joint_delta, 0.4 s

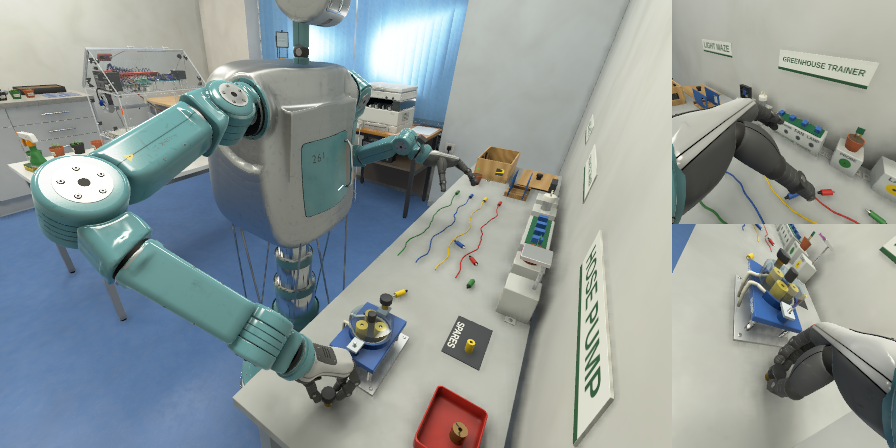R joints 54 77 -87 98 110 -25 -54, 390 -366 32, 1 0 -100, 64 77 1, 23, tips 15 26 125, 24 64 126, 7 64 125. L joints -24 23 20 144 13 -56 79, 396 343 202, 66 -40 -63, -59 -80 -11, 96, tips 15 12 123, 21 -106 124, 4 -106 125. Torso joints 389. Base. Camera 572 -658 575, -46 74 -49, 83 55 4

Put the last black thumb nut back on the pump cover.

R503498505495507480485483t501511498i499495499m500497499 B500500500
